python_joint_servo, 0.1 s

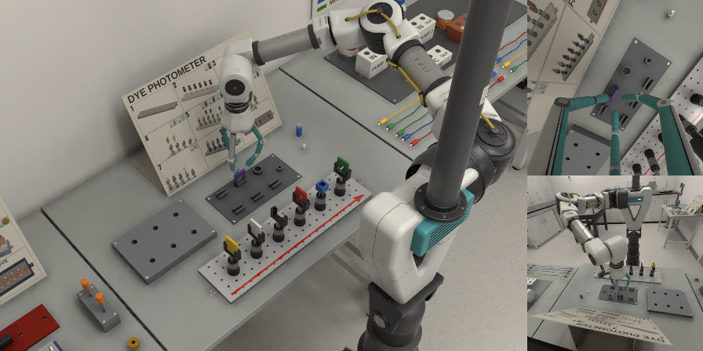R joints 100 22 -116 75 -76 70 48, 587 -39 89, -1 0 -100, -100 -3 1, 30, tips 0 -22 200, 18 11 199, -18 11 199. Torso joints 369. Base. Camera -378 707 1406, 51 -43 -75, -65 -76 0
arm.servo_j([1.745, 0.376, -2.030, 1.317, -1.319, 1.226, 0.837])
arm.gripper.move(0.030)
arm.move_thumb(0.000, -0.022, 0.200)
arm.move_index(0.018, 0.011, 0.199)
arm.move_middle(-0.018, 0.011, 0.199)
torso.move(0.369)
base.move(0.000, 0.000, 0.000)

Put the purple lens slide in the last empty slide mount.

arm.servo_j([1.745, 0.378, -2.030, 1.321, -1.322, 1.221, 0.844])
arm.move_thumb(0.000, -0.023, 0.199)
